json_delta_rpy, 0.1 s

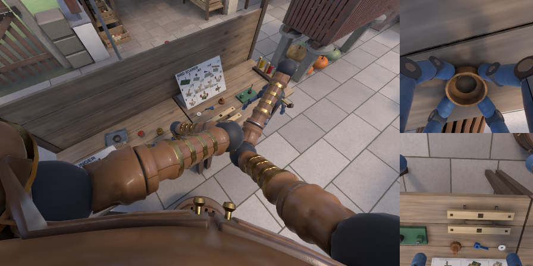R 718 -270 331, 0 0 -100, 0 100 0, 195, tips 0 -110 179, 109 0 179, 0 109 179, -109 0 179. L 529 207 26, 0 0 -100, 96 -28 0, 52, tips 0 35 178, 35 0 179, 1 -36 178, -36 0 178. Base. Camera 104 9 1057, 48 8 -87, 16 -99 0

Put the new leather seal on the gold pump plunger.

{"left": {"position": {"x": 0.4, "y": 6.8, "z": 14.7}, "grip": 0.19}}
